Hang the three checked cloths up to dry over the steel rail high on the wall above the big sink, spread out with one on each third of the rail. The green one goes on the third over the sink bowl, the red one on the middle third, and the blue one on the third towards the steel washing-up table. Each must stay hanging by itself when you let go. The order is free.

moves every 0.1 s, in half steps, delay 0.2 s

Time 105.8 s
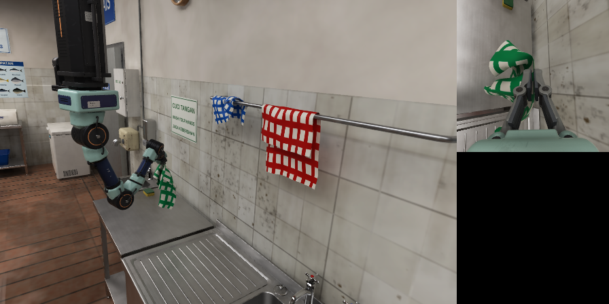C516 R404637653498563578566443548003e373656565

hold
hold
hold
hold
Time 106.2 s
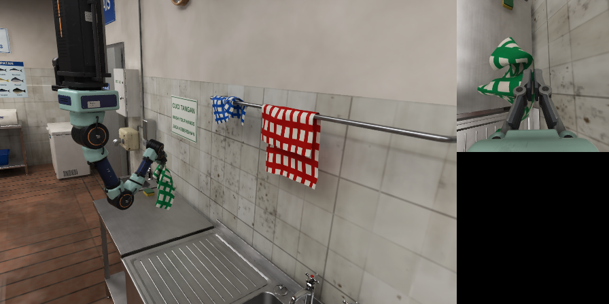C516 R404637653498563578566443548003e373656565

hold
hold
hold
hold
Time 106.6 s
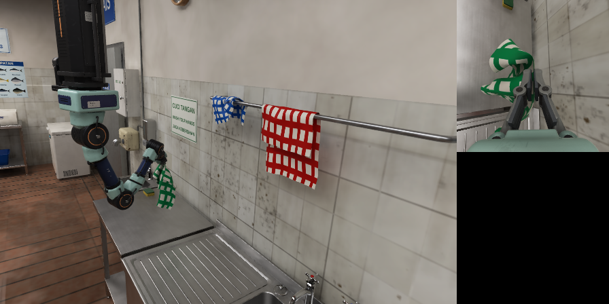C516 R404637653498563578566443548003e373656565

hold
hold
hold
hold
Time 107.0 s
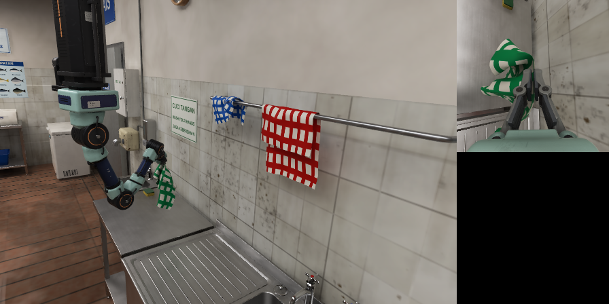C516 R404637653498563578566443548003e373656565

hold
hold
hold
hold
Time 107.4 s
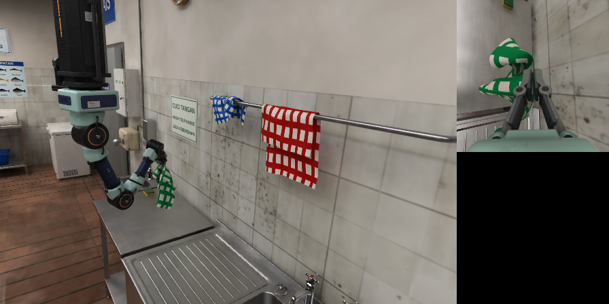C516 R404637653498563578566443548003e373656565

hold
hold
hold
hold
